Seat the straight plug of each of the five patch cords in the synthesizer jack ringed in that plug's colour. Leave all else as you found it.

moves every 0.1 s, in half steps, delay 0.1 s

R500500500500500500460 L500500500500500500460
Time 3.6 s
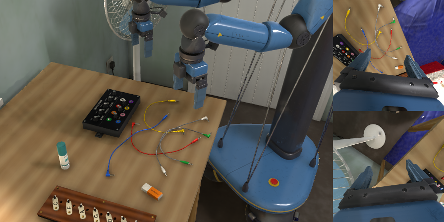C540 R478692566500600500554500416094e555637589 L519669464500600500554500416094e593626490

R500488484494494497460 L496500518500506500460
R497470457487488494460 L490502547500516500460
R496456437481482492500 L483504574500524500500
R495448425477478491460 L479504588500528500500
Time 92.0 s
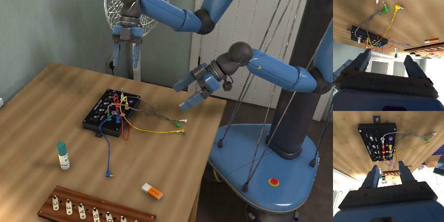C540 R468677513493584445599500487069e536664576 L512683480423562482519495402094e630678504

hold
R500498500500500500500
hold
hold
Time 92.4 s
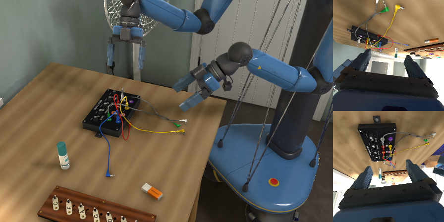C540 R468677513493584445599500487094e536663576 L512683480423562482519495402094e630678504

hold
hold
hold
R502500500
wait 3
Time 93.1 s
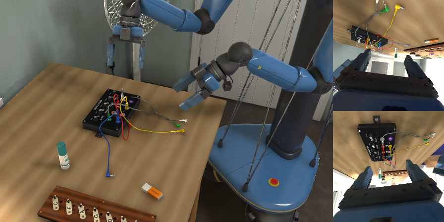C540 R468677513493584445599500487094e536664576 L512683480423562482519495402094e630678504

hold
hold
hold
hold
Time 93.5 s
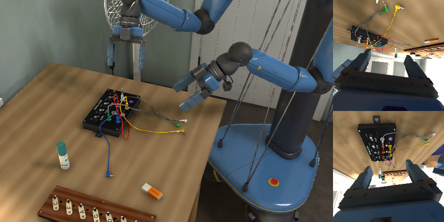C540 R468677513493584445599500487094e536664576 L512683480423562482519495402094e630678504

hold
hold
hold
hold
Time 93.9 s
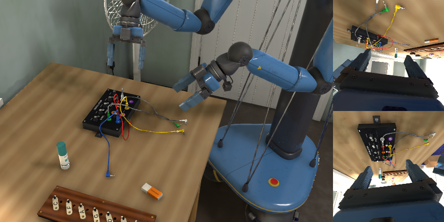C540 R468677513493584445599500487094e536664576 L512683480423562482519495402094e630678504

done
